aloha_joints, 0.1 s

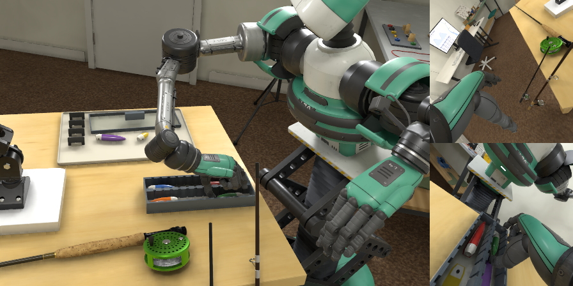R joints 102 18 -107 81 -33 88 68, 369 19 774, -34 12 -93, -90 25 36, 44, tips 15 6 125, 15 87 126, 6 44 74, -10 40 66, -22 39 60. L joints 100 117 -62 134 95 -70 20, 387 400 968, 0 1 -100, -100 0 0, 96, tips 15 12 123, 21 -106 124, 4 -106 125, -13 -107 122, -28 -104 102. Torso joints 143. Base. Camera 867 733 1428, -45 -73 -52, -87 48 9
[1.743, 2.044, -1.088, 2.336, 1.664, -1.219, 0.349, 1.00, 0.015, 0.012, 0.123, 0.021, -0.106, 0.124, 0.004, -0.106, 0.125, -0.013, -0.107, 0.122, -0.028, -0.104, 0.102, 1.779, 0.312, -1.869, 1.422, -0.581, 1.528, 1.187, 0.46, 0.015, 0.006, 0.125, 0.015, 0.087, 0.126, 0.006, 0.044, 0.074, -0.010, 0.040, 0.066, -0.022, 0.039, 0.060, 0.143, 0.000, 0.000, 0.000]

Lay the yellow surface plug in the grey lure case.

[1.743, 2.044, -1.087, 2.336, 1.665, -1.219, 0.349, 1.00, 0.015, 0.012, 0.123, 0.021, -0.106, 0.124, 0.004, -0.106, 0.125, -0.013, -0.107, 0.122, -0.028, -0.104, 0.102, 1.782, 0.317, -1.869, 1.445, -0.583, 1.514, 1.199, 0.46, 0.015, 0.007, 0.125, 0.015, 0.087, 0.126, 0.006, 0.044, 0.074, -0.010, 0.040, 0.066, -0.021, 0.039, 0.060, 0.143, 0.000, 0.000, 0.000]
